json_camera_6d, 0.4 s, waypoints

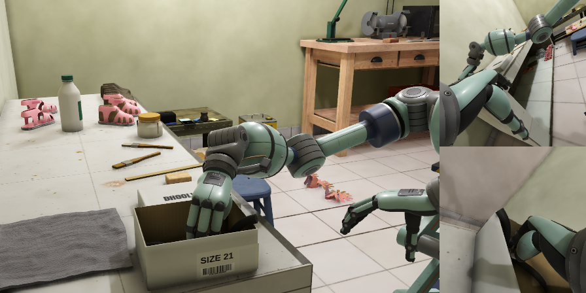R -18 176 758, -16 99 -3, -17 -6 -98, 0, tips 14 39 124, 21 56 127, 4 48 124, -13 48 122. L 298 174 822, -22 88 42, 82 41 -41, 96, tips 15 12 123, 21 -106 124, 4 -106 125, -13 -107 122. Camera 1070, 0 -95 -30
{"right": {"position": [-0.018, 0.176, 0.758], "rotation": [0.972, 0.157, -0.173, -0.165, -0.061, -0.984], "gripper": 0.000, "thumb": [0.014, 0.039, 0.124], "index": [0.021, 0.056, 0.127], "middle": [0.004, 0.048, 0.124], "ring": [-0.013, 0.048, 0.122]}, "left": {"position": [0.298, 0.174, 0.822], "rotation": [0.535, -0.252, 0.807, 0.815, 0.405, -0.414], "gripper": 0.096, "thumb": [0.015, 0.012, 0.123], "index": [0.021, -0.106, 0.124], "middle": [0.004, -0.106, 0.125], "ring": [-0.013, -0.107, 0.122]}}

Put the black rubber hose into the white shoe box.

{"right": {"position": [-0.018, 0.168, 0.756], "rotation": [0.976, 0.128, -0.174, -0.168, -0.061, -0.984], "gripper": 0.017, "thumb": [0.015, 0.029, 0.125], "index": [0.021, 0.065, 0.125], "middle": [0.004, 0.063, 0.126], "ring": [-0.012, 0.061, 0.122]}, "left": {"position": [0.297, 0.174, 0.822], "rotation": [0.535, -0.253, 0.806, 0.815, 0.405, -0.414], "gripper": 0.096, "thumb": [0.015, 0.012, 0.123], "index": [0.021, -0.106, 0.124], "middle": [0.004, -0.106, 0.125], "ring": [-0.013, -0.107, 0.122]}}
